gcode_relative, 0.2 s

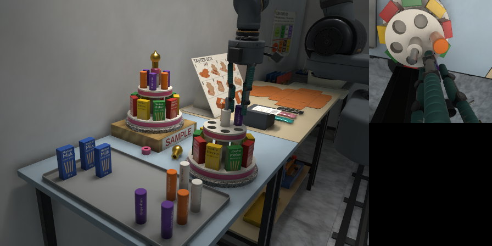R 440 -62 196, 0 0 -100, 84 -54 0, 32. Base. Camera 113 723 447, 52 -78 -34, -82 -57 4

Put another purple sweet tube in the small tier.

G91 G1 X0.6 Y5.2 Z29.6 A0.0 B0.0 C-0.7 S41.7
